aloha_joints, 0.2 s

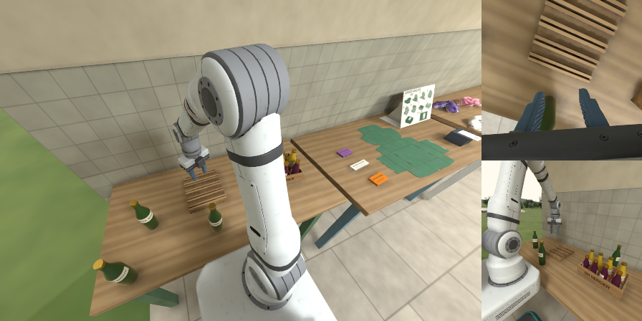R joints -15 15 118 -1 48 -12, 482 112 237, 0 -1 -100, 45 -89 1, 46. Torso joints 536. Base. Camera -1 119 769, 65 -27 -71, -39 -92 0
[-0.262, 0.258, 2.056, -0.010, 0.831, -0.202, 0.42, 0.536, 0.000, 0.000, 0.000]

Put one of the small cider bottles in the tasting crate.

[-0.381, 0.285, 2.009, -0.002, 0.845, -0.061, 0.42, 0.536, 0.000, 0.000, 0.000]
